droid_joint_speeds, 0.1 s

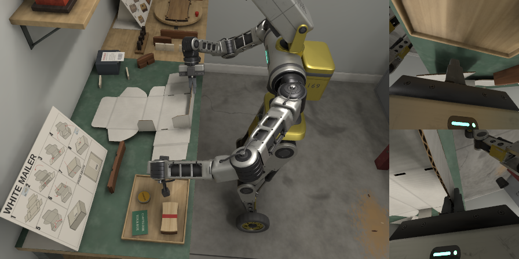R joints 37 24 -35 108 71 -102 149, 391 -53 112, -11 50 -86, -99 1 14, 3. L joints 79 62 -103 72 131 -65 84, 470 327 49, 0 -57 -82, 100 0 0, 0. Torso joints 472. Base. Camera 351 977 1082, 1 -64 -77, -100 -6 4

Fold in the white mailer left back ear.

[-0.08, 0.04, -0.02, 0.05, -0.08, 0.08, -0.06, 0.96, 0.23, -0.01, 0.05, 0.20, -0.12, -0.09, 0.35, 1.00, 0.000, 0.000, 0.000, 0.00]
